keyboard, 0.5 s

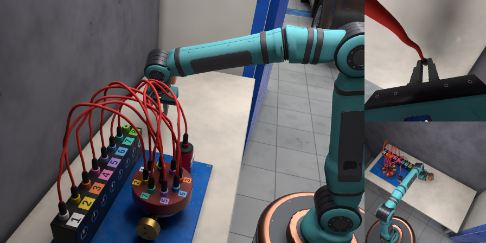R -26 635 988, 7 95 32, -98 0 20, 14. Base. Camera 704, 4 56 83, 100 -7 0

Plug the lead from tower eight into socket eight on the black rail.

> a33 r35 s61 k20 q5 j3 x14
